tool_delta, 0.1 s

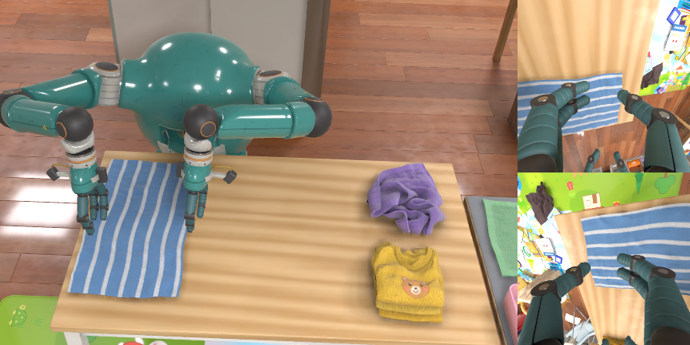R -341 1064 982, 6 97 -23, 11 22 97, 38, tips 0 -28 145, 12 27 147, -12 27 147. L -124 1052 983, -10 97 -22, -10 -23 -97, 39, tips 0 29 145, 12 -28 146, -12 -28 146. Base. Camera 1993, 1 68 73, 100 -2 0

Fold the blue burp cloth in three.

R500500500500500500501t500500500i500500500m500500500 L500500500500500500499t500500500i500500500m500500500 B500493500
